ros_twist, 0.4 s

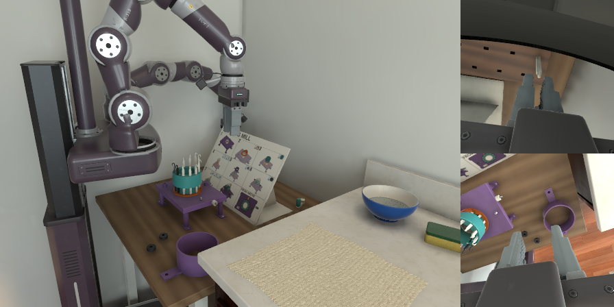R 330 -232 377, 0 0 -100, 1 -100 0, 36. L 585 370 148, 2 1 -100, 98 22 2, 12. Base. Camera -15 -1039 599, 37 87 -32, 92 -39 1

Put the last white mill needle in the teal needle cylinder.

right_twist: {linear: {x: 0.000, y: -0.001, z: 0.000}, angular: {x: 0.00, y: 0.00, z: 0.00}}
right_gripper: {position: 0.036}
left_twist: {linear: {x: 0.004, y: 0.000, z: -0.044}, angular: {x: 0.00, y: -0.01, z: 0.00}}
left_gripper: {position: 0.015}
cmd_vel: {linear: {x: 0.000, y: 0.000}, angular: {z: 0.000}}
